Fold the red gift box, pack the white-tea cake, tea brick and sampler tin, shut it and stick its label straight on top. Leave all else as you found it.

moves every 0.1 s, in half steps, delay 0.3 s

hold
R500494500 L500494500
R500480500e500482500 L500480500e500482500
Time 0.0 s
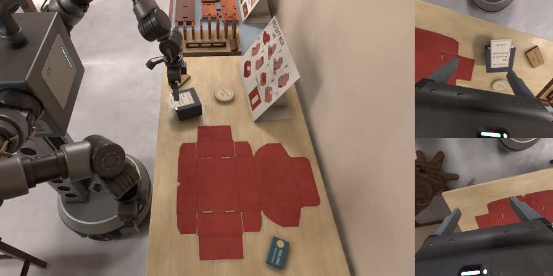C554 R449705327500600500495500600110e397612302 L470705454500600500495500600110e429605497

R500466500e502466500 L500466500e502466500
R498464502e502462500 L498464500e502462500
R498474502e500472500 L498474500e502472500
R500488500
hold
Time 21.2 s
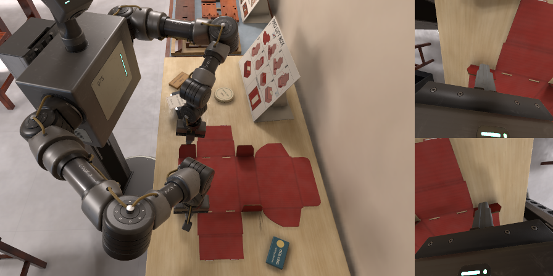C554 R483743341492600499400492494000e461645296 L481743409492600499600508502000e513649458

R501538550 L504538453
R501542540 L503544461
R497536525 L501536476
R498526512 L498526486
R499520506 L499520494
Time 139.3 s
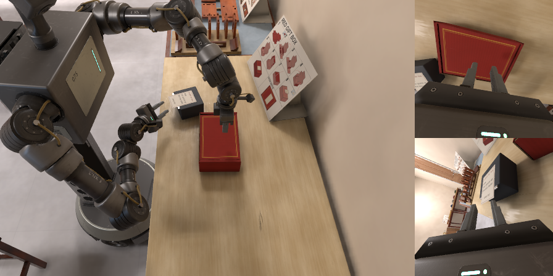C554 R454731455547528584543576451031e437723334 L517718416500600500500500400030e481633464

R503516506536506527500
R503520508545508534500
R503522508549508538500
R505520507547508538497
R510516513538508531497e472524520
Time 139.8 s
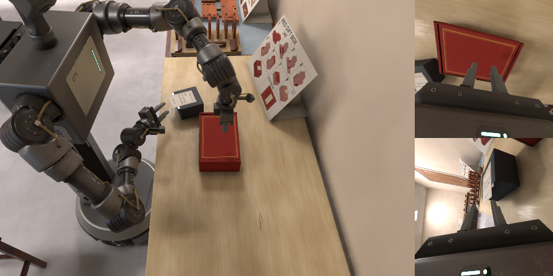C554 R455735456547516587524592471031e431727332 L517718416500600500500500400030e481633464

R513512522527506521500
R516506532513502510500
R521502536
R518500532
R513500524500500500472
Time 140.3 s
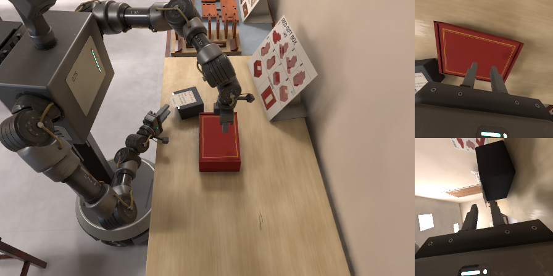C554 R457739461549500587500600500028e425732338 L517718416500600500500500400030e481633464

R508500513
hold
hold
hold
hold
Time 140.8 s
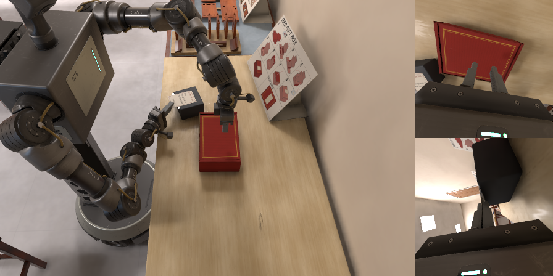C554 R461739466549500587499600500000e427733343 L517718416500600500500500400030e481633464

R500490500 L497500496
R500478500 L497500492500498500500
R500460500
R501446496
R515444478500504500500e522482483
R534450455500508498500e522476465
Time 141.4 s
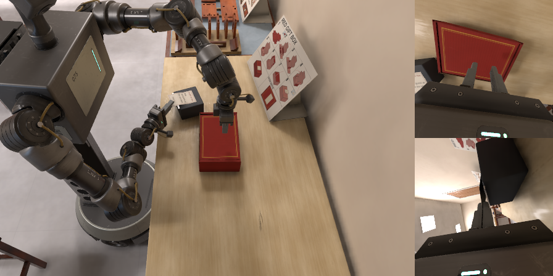C554 R461734466549500587499600500000e429732343 L517718415500600500501500400030e481633463

R551472431500514498500e511476446
R565492411500518500500
R570502402500518500500
R574502401500518500500
R570502404500518500500
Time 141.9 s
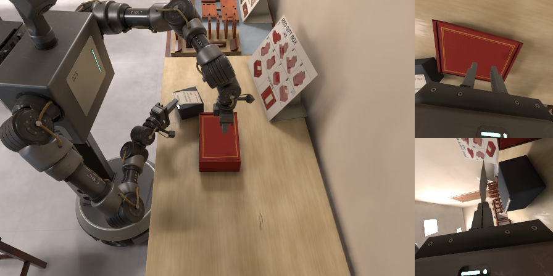C554 R471725452557500582500600500000e432726332 L517718415500600500501500400030e481633463

R572502404500520500500e492468441
R572502402500520500500e495466444
R568502406500518500500
R556502420500514500500
R542500440500512500500
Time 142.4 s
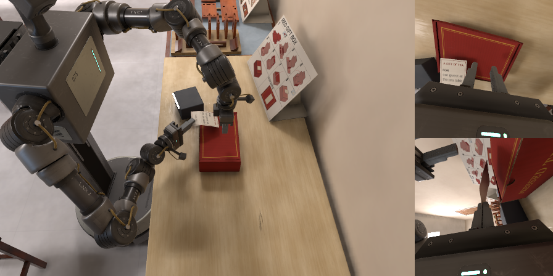C554 R488725428569501572500600500000e430719318 L517718415500600500501500400030e481633463

R524500469
R507500491
hold
hold
hold
